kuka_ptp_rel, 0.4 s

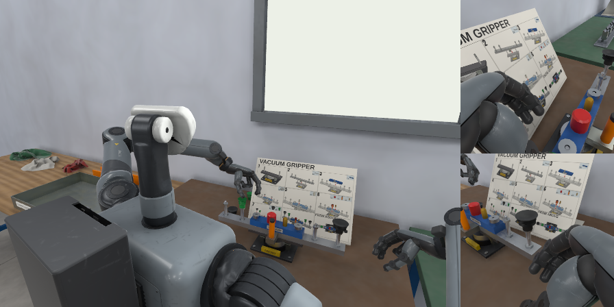R joints 6 66 21 100 114 -91 -1, 473 -376 163, -30 53 -79, 87 50 1, 33, tips 16 22 123, 26 71 125, 6 71 124, -13 40 66. L joints 102 83 -96 115 135 -34 13, 547 96 191, -28 -51 -82, -86 50 -2, 48, tips 17 -14 123, 26 -79 125, 6 -79 124, -13 -40 66. Torso joints 590. Base. Camera -212 -370 648, 76 56 -31, 59 -81 -1

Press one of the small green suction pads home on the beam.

R: PTP_REL {A1 0.62, A2 0.01, A3 -0.64, A4 -0.60, A5 -0.13, A6 -0.04, A7 -0.14}
R: GRIP(32.5)
L: PTP_REL {A1 -2.62, A2 -1.13, A3 -0.07, A4 -0.74, A5 -0.43, A6 1.54, A7 -1.64}
L: SET_thumb({thumb_x -1.3, thumb_y -0.5, thumb_z 0.4})
SET_base({forward 0.1, left 0.0, turn_left 0.04})
